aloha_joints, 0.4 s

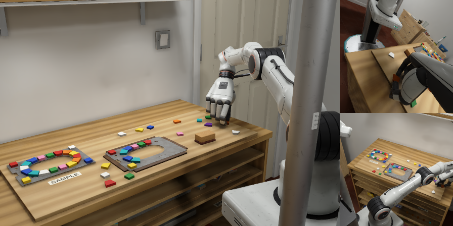R joints 14 66 38 -36 140 156, 674 -107 9, 0 0 -100, -73 68 0, 10, tips 24 45 154, 25 90 155, 9 62 104, -14 57 93, -30 55 84. Torso joints 447. Base. Camera -536 608 550, 88 -34 -33, -36 -93 -1
[0.247, 1.146, 0.656, -0.631, 2.447, 2.715, 0.07, 0.024, 0.045, 0.154, 0.025, 0.090, 0.155, 0.009, 0.062, 0.104, -0.014, 0.057, 0.093, -0.030, 0.055, 0.084, 0.447, 0.000, 0.000, 0.000]

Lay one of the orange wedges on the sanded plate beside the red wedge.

[0.248, 1.147, 0.658, -0.627, 2.438, 2.718, 0.00, 0.025, 0.052, 0.152, 0.026, 0.084, 0.154, 0.009, 0.061, 0.096, -0.014, 0.057, 0.086, -0.029, 0.056, 0.078, 0.447, 0.000, 0.000, 0.000]
